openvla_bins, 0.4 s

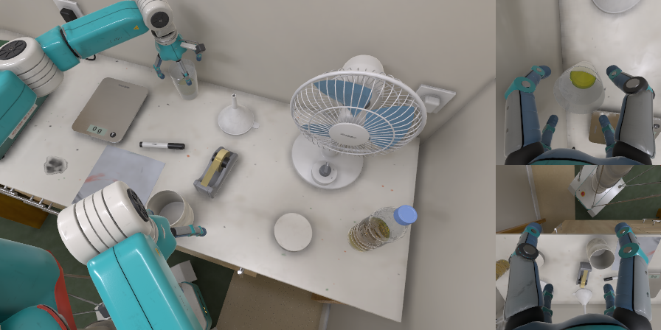R -147 148 503, 1 41 91, -45 -81 37, 126, tips 0 -73 123, 72 0 123, 0 72 123, -72 0 123. L -199 -290 860, 5 28 96, 47 84 -27, 104, tips 0 59 123, 58 0 123, 0 -58 123, -59 0 123. Camera 1660, -1 -41 -91

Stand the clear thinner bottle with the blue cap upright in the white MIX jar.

128 128 128 128 128 128 255 128 128 128 128 128 128 128 128 128 128 128 128 125 113 78 128 128 128 223 128 128 128 128 128 128 128 128 128 128 128 128
